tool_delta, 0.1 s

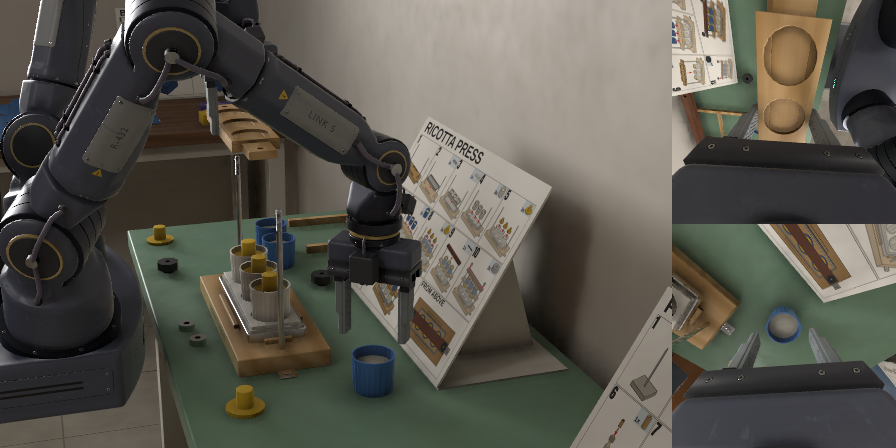R 47 557 1216, 0 100 0, 91 0 -40, 71. L -145 364 1531, 1 100 0, -96 1 -28, 70. Base. Camera 645, 0 32 95, 100 0 0

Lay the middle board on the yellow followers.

R500500500 L550527494500500500489 B500500500
